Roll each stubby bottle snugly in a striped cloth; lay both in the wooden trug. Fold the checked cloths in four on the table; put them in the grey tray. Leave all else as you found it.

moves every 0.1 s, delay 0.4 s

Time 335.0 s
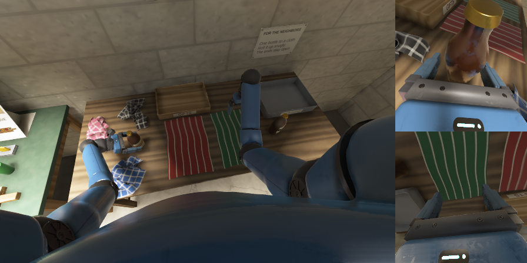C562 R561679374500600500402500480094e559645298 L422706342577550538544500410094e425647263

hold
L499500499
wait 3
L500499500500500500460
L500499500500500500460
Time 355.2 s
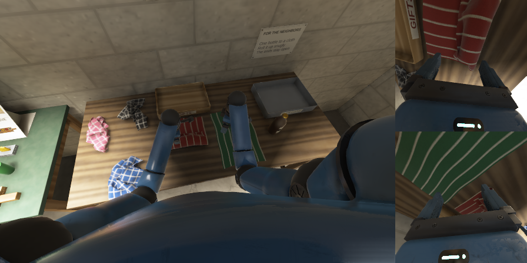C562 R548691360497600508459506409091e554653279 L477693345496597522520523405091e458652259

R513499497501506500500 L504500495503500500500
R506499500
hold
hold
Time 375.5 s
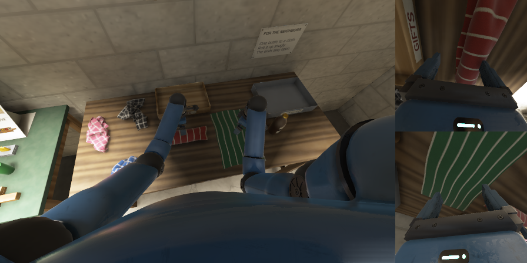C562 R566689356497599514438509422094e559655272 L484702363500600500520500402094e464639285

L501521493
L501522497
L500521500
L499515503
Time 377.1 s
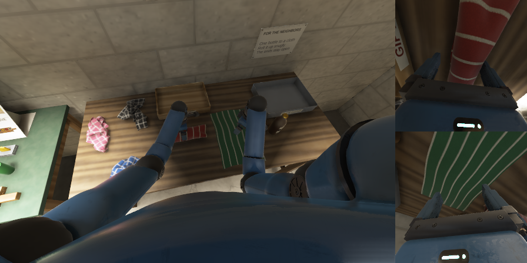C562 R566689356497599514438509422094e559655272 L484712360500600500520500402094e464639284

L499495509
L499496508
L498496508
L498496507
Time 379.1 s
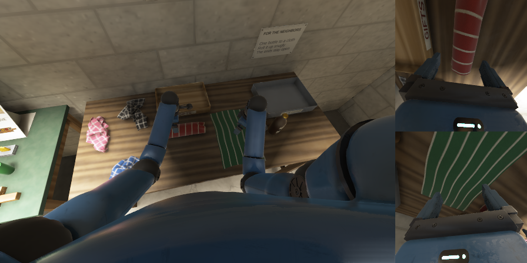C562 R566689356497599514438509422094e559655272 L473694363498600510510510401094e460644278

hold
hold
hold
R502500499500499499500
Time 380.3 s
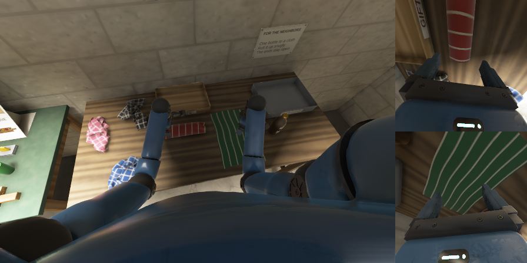C562 R569690356505599512445513418094e559654273 L466691357497599517502517401094e457649269

R519502501497489487500
R519502502498489487500
R518502501498490486500
R518501501498490486500
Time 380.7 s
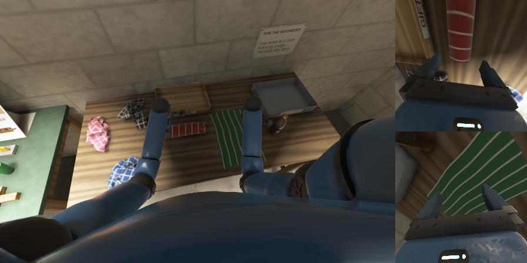C562 R577691357524596511462520409094e558654273 L466691357497599517502517401094e457649269

R518501501498489486500
R518502501497489486500
R518501502497489487500
R518501502498490487500
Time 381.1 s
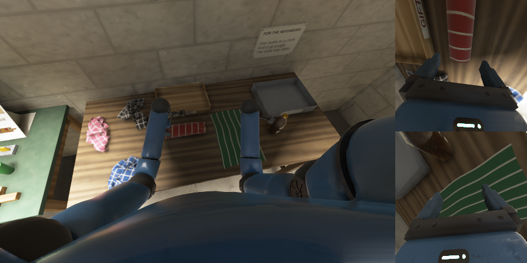C562 R586692357541590513482522404094e558655272 L466691357497599517502517401094e457649269

R518501502498490486500
R517501502498489486500
R517500502498489487500
R517501502498489487500
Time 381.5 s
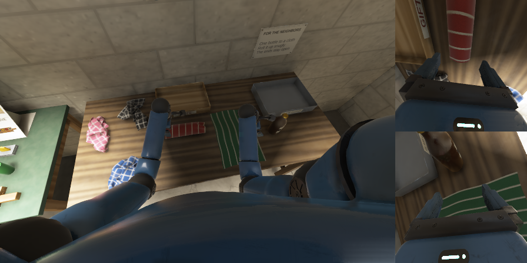C562 R594693358557580518504519402094e558655269 L466691357497599517502517401094e457649269

R517501503498489486500
R517501503498490487500
R517502503498491488500
R518505505499493491500
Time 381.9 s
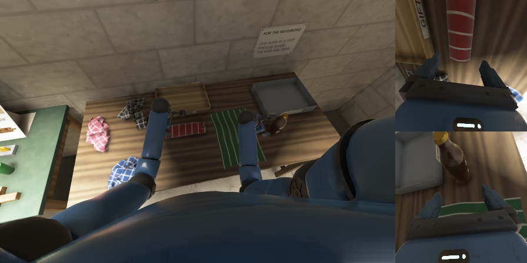C562 R602693359569568526523513404094e558656265 L466691357497599517502517401094e457649269

R519508507499495494500
R520511508499497496500
R521514509
R521515510
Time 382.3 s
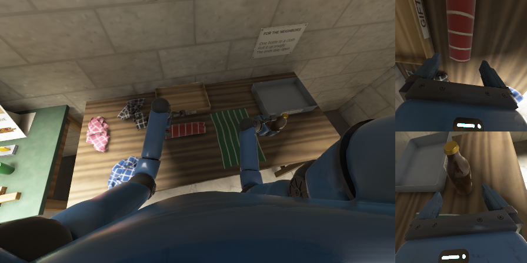C562 R610694361576555535540503408094e558656261 L466691357497599517502517401094e457649269

R520514511
R518513509
R516511507
R511507505
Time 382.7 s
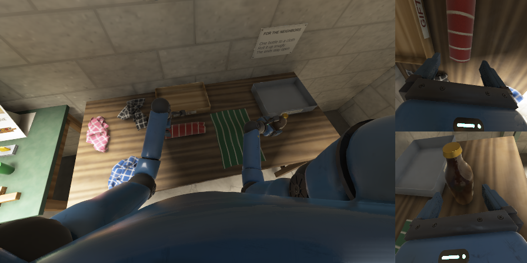C562 R619699365578550538544499410094e559656265 L466691357497599517502517401094e457649269

R506504503
R503501501
R501500500
hold
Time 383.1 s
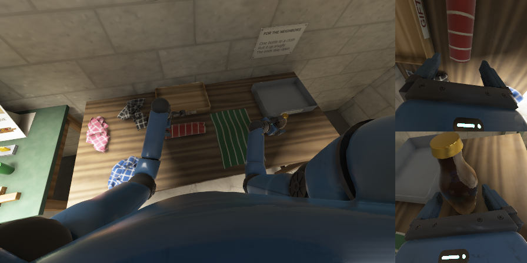C562 R627705369578550538544500410094e562655272 L466691357497599517502517401094e457649269

hold
R500500500500500500460
R500500500500500500460
R500500500500500500460
hold
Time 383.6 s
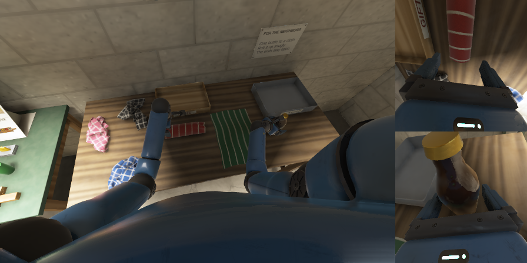C562 R629706370578550538544500410094e563654273 L466691357497599517502517401094e457649269

R499499499500500500460
R499499499500500500460
R500499500500500500490
R500499500500500500490
R500499500500500500490
hold
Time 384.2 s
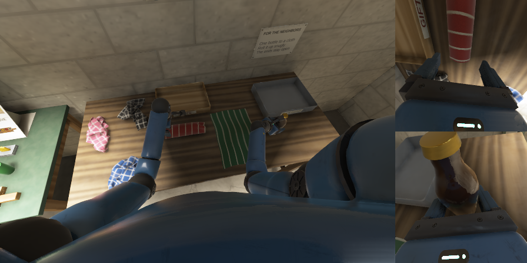C562 R629706370578550538544500410070e562654273 L466691357497599517502517401094e457649269

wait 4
R499497500500500501500
R498493500500500502500
R497487499499500504500
R495484498498501507500
R491484497497502510500
R486487496496502512500
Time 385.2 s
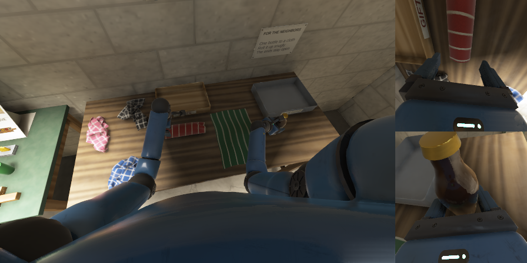C562 R628706370577551538544500410069e562654273 L466691357497599517502517401094e456649269

R481493495495502514500
R477499495495502515500
R475502495495502515500
R474503494495502515500
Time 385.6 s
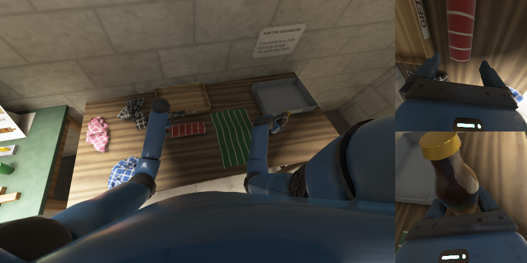C562 R626701369572561535543502410069e562655272 L466691357497599517502517401094e456649269

R473503493495502516500
R473502493495503516500
R474502494494503516500
R474502494494502516500
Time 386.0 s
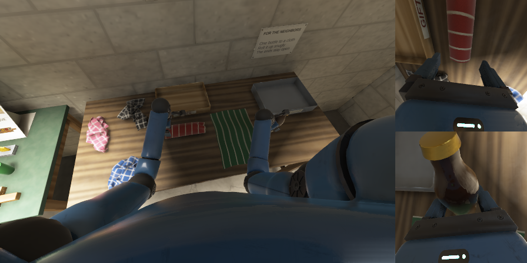C562 R617700366557578527539504408069e562654273 L466691357497599517502517401094e456649269

R474502493495502516500
R473502493495503516500
R473501494495503516500
R474500493494502516500
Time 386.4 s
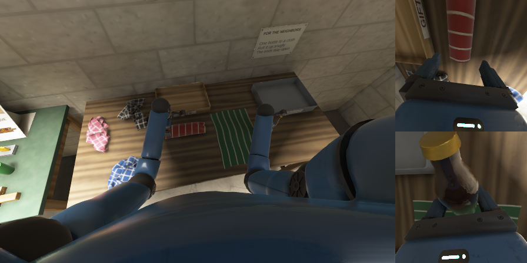C562 R605702364537591519535505406069e563654276 L466691357497599517502517401094e456649269

R474501493494502516500
R473501493495503516500
R473500494495503516500
R474500494494502516500
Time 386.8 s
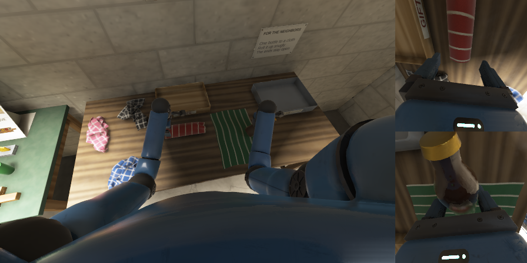C562 R593704361514599510531506405069e564653278 L466691357497599517502517401094e456649269

R474500493494502516500
R475502493495503515500
R477504495495503514500
R479507495496502513500
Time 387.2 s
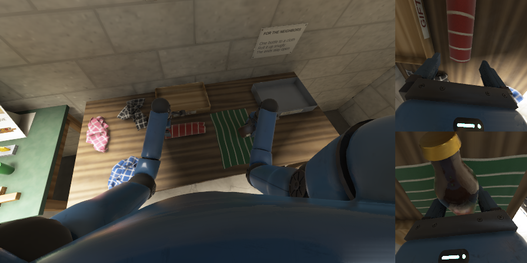C562 R581705358489599502526504404069e565652281 L466691357497599517502517401094e456649269

R482510496497501511500
R485513496497501509500
R489512497497501507500
R492511497498501505500
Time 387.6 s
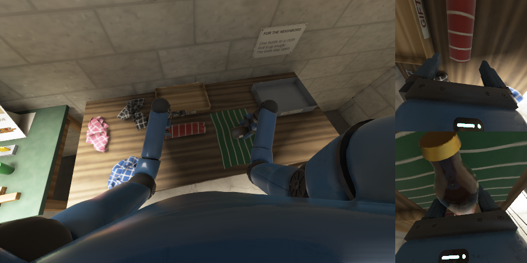C562 R570706356467594494522502402069e566651283 L466691357497599517502517401094e456649269

R496508499
R499505499
R500502500
R500501500
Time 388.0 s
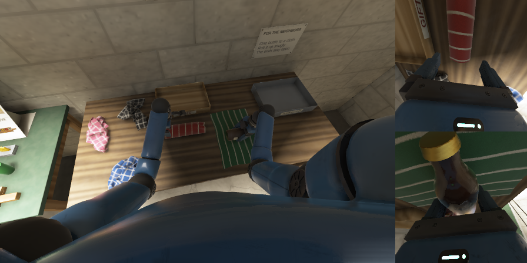C562 R563712354453588490520500402069e567651284 L466691357497599517502517401094e456649269

hold
hold
hold
hold
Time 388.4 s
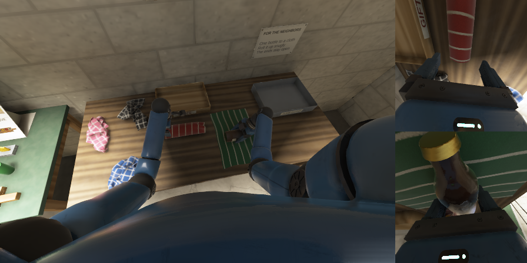C562 R562716354451587490520500402069e567650285 L466691357497599517502517401094e456649269

hold
R500497499
hold
hold
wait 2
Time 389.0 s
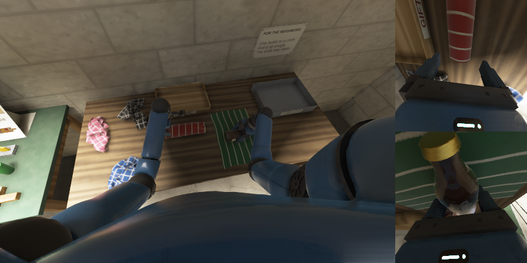C562 R562716354451587490520500402069e567650285 L466691357497599517502517401094e456649269

hold
R501499499
hold
R500499499500500501510
R499499500500500501505
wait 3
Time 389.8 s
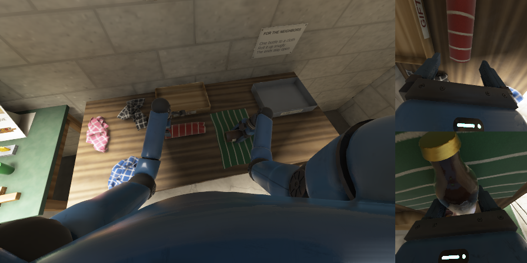C562 R562716354451587490520500402069e567651285 L466691357497599517502517401094e456649269

hold
hold
hold
R500500499500500500504
